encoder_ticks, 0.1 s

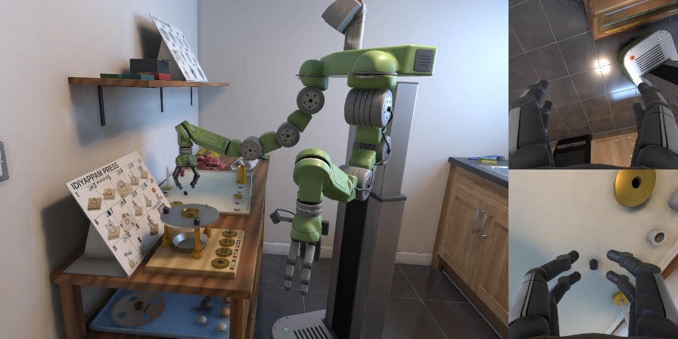R joints 23 29 25 54 128 138 99, 579 -409 915, 0 0 -100, 100 10 0, 40, tips 19 -28 147, 18 28 147, -18 28 147, -18 -28 147. L joints 38 -34 83 66 65 -154 80, 358 410 950, 0 0 -100, -61 -79 0, 126, tips 18 74 147, 18 -74 146, -18 -74 147, -18 74 147. Torso joints 739. Base. Camera 672 1018 1378, -27 -93 -26, -96 27 4
2310,2376,2331,2666,3500,3615,3176,40,19,-28,147,18,28,147,-18,28,147,-18,-28,147,2475,1659,2997,2801,2793,291,2964,126,18,74,147,18,-74,146,-18,-74,147,-18,74,147,739,0,0,2048

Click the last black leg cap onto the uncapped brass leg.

2309,2383,2293,2667,3537,3563,3207,40,19,-28,147,18,28,147,-18,29,147,-18,-29,147,2475,1659,2997,2800,2793,291,2964,126,18,74,146,18,-75,146,-18,-74,147,-18,74,147,739,0,0,2048
